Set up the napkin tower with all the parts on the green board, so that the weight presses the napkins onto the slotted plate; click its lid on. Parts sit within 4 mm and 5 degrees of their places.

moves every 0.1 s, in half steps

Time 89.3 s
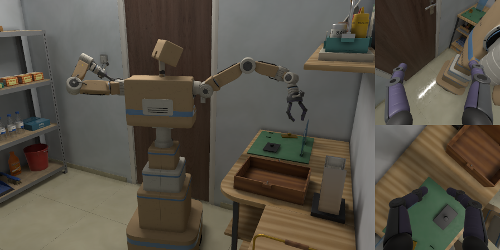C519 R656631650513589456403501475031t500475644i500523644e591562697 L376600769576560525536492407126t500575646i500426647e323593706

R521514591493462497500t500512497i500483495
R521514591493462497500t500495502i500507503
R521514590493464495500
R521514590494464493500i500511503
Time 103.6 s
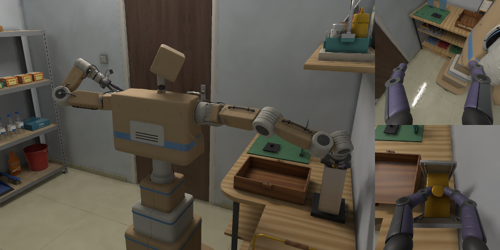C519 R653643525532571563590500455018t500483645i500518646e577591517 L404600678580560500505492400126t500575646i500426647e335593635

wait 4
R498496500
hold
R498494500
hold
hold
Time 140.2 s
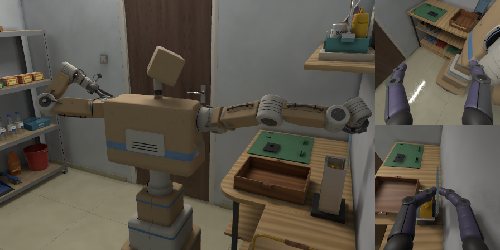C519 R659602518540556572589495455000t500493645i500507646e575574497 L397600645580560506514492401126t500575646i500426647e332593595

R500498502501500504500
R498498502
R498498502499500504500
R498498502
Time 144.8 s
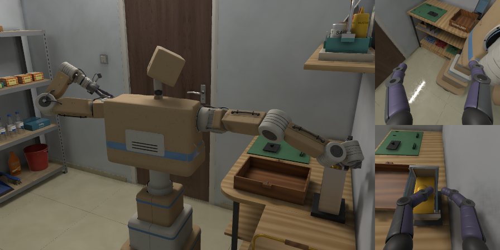C519 R659637518538557573589500454014t500484646i500515646e578587495 L397600645580560506514492401126t500575646i500426647e332593595

R498452502
R498458502
R500472502
hold
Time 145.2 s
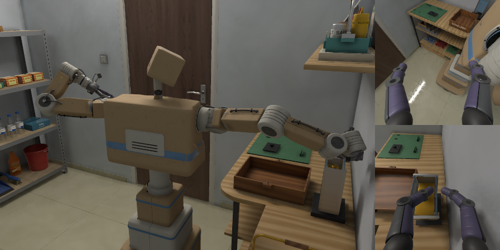C519 R659629518538557573589499454014t500484646i500515646e577583495 L397600645580560506514492401126t500575646i500426647e332593595

hold
R498498502
hold
hold
B502502501
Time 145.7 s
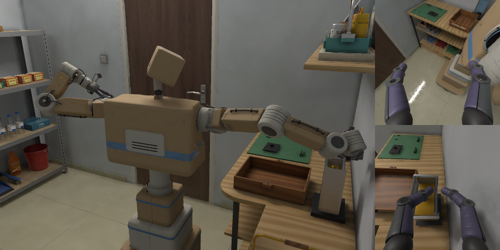C519 R659629518538557573589499454014t500484646i500515646e577583495 L397600645580560506514492401126t500575646i500426647e332593595

B508508505
B516517510
B525526516
B532534520
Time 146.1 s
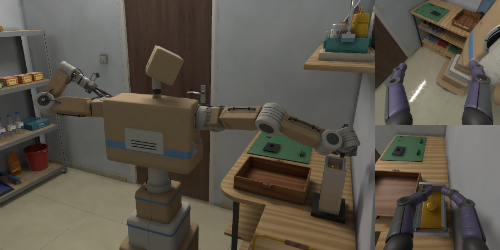C519 R657629531536557574590500456014t500484646i500515646e575583506 L392600650580560509516493402126t500575646i500426647e328593600

B538540524
B541545526
B544548528
B545549529
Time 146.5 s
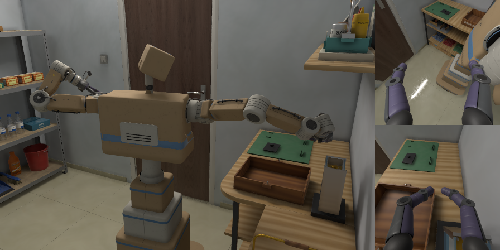C519 R649629568531557576593500463014t500484646i500515646e569583537 L375600668579560515524492403126t500575646i500426647e315593612

B545548529
B540543526
B537539523
B530533519
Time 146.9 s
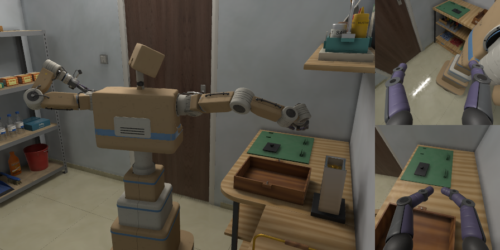C519 R637629607525557578596499470014t500484646i500515646e560583569 L357601684578560521531492405126t500575646i500426647e301593623

B523525515
B515515510
B507506504
hold
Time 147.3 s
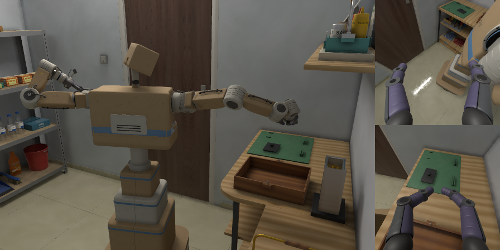C519 R631629621522557579596499473014t500484646i500515646e556583581 L349601690577559523534492406126t500575646i500426647e296593627

hold
hold
hold
hold
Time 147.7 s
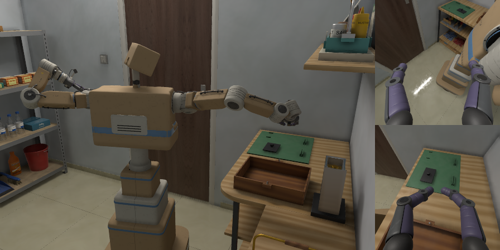C519 R632629620522557579596500473014t500484646i500515646e556583581 L349600689577560523534493406126t500575646i500426647e296593627

hold
hold
R499500510500504500500t500493500i500507500
R499506525497508501500t500487500i500513500
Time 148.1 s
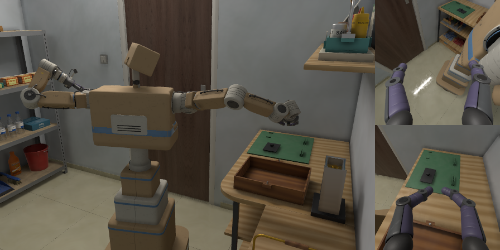C519 R632630622523557579596500472020t500481646i500518646e556582581 L349600689577560523534493406126t500575646i500426647e296593627

R498514548497514501500
R499520568496520501500
R497528584495526502500
R496534594494530504500
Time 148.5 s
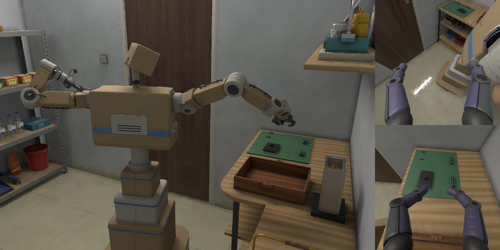C519 R632635636534560572590500457040t500471646i500528646e556570589 L349600689577560523534493406126t500575646i500426647e296593627

R497540597494532504500
R498544595492532504500
R497548590494530504500
R496552588494530504500
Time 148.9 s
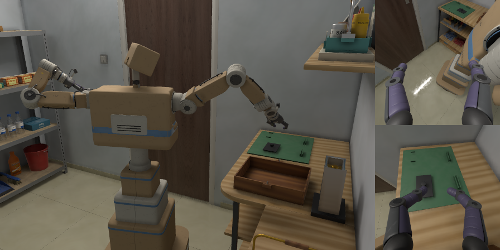C519 R633646656547565560578501438040t500471646i500528646e559562603 L349600690577560523534492406126t500575646i500426647e296593627

R497554586494532504500
R497554584494532504500e529522551
R499554585494530504500
R500556583494530504500
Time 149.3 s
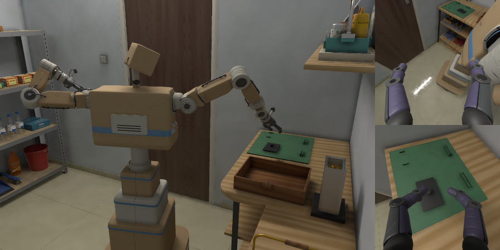C519 R633658674556569546563500422040t500471646i500528646e565566615 L349600690577560523534492406126t500575646i500426647e296593627

R498558570496526505500
R500556549499518504500
R499544525499510502500
R499530508
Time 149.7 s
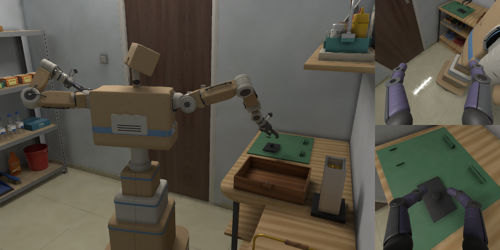C519 R633670682560571537553500415040t500471646i500528646e571578622 L349600690577560523534492406126t500575646i500426647e296593627

R498512499
hold
hold
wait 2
R498506499
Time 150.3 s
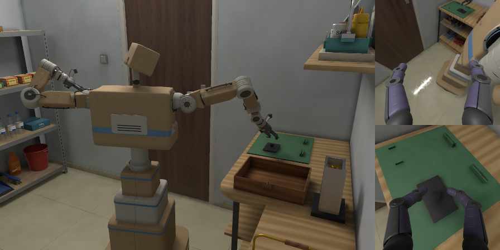C519 R633671682560571538553500415040t500471646i500528646e572580622 L349600690577560523534492406126t500575646i500426647e296593627

R497518501
R497532501
R497544501
R498542499501500498500
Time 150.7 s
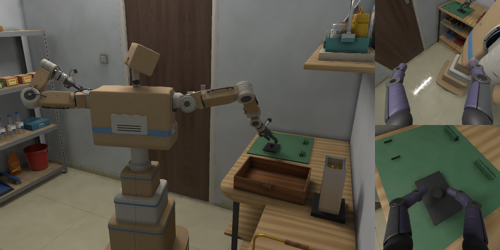C519 R633679683560571538553500415040t500471646i500528646e574586622 L349600690577560523534492406126t500575646i500426647e296593627

R499534497
R498522499
R500514500
hold
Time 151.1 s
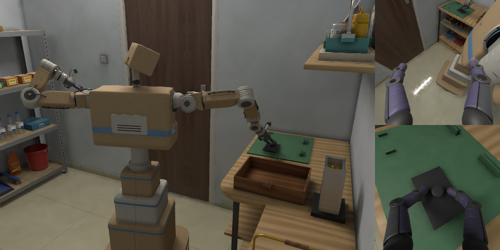C519 R633684683560571538553500415040t500471646i500528646e575593621 L349600690577560523534492406126t500575646i500426647e296593627

R499500497
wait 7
Rt500504500i500495500
hold
Rt500504500
